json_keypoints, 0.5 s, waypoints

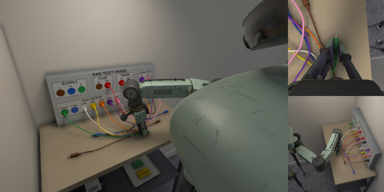R 606 -64 30, -5 -28 -96, -98 18 0, 12. Base. Camera 122 272 529, 74 -49 -46, -52 -85 7
{"arm": {"points": [612.4, -29.8, 145.3, 622.1, -66.8, 30.4, 590.5, -61.0, 30.3]}, "base": [0.0, 0.0, 0.000]}

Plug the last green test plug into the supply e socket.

{"arm": {"points": [625.4, -9.1, 255.3, 636.4, -43.2, 140.3, 616.1, -43.9, 140.4]}}
